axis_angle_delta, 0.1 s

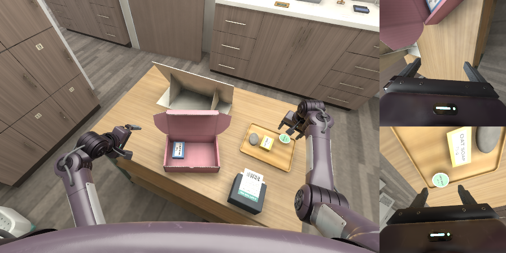R 585 -460 887, 16 -13 -98, 65 76 0, 76. L 486 257 947, 56 -20 -80, -65 49 -58, 110. Base. Camera 127 1 1562, 58 2 -82, 3 -100 0

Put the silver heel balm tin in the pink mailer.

right position: 0.0 -0.1 -3.0; rotation: 0.43 0.90 -0.03 0.1
left position: 0.0 0.0 0.0
